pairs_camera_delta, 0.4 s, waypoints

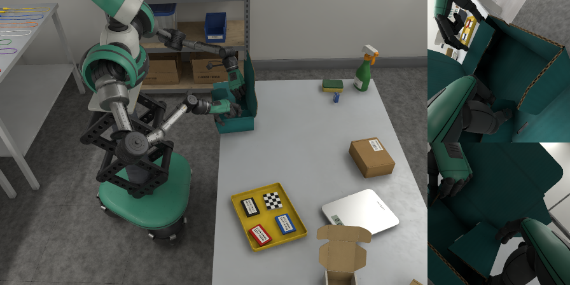R 72 -105 1662, 47 59 65, 82 -56 -8, 64, tips 14 7 124, 23 86 126, 6 85 125, -10 40 66, -21 39 60. L 125 -212 1835, 40 65 64, 2 -71 71, 0, tips 27 -41 123, 17 -48 123, 6 -45 62, -10 -43 56, -22 -42 50. Base. Camera 1917, -6 -72 -70

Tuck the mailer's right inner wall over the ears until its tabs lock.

R: position x=-3 y=-4 z=+9 rotation rx=-0.8 ry=-14.4 rz=-10.0 grip=+1 thumb thumb_x=+5 thumb_y=-1 thumb_z=+1 index index_x=+0 index_y=+0 index_z=+0 middle middle_x=+0 middle_y=+0 middle_z=+0 little little_x=+1 little_y=+0 little_z=+0 | L: position x=-1 y=+8 z=+6 rotation rx=-0.4 ry=-0.3 rz=+0.4 thumb thumb_x=-6 thumb_y=-36 thumb_z=-21 index index_x=+7 index_y=+31 index_z=-21 middle middle_x=+0 middle_y=+0 middle_z=+0 ring ring_x=+0 ring_y=+1 ring_z=+0 little little_x=+0 little_y=+0 little_z=+0 | base forward=+0 left=+0 turn_left=+0.0
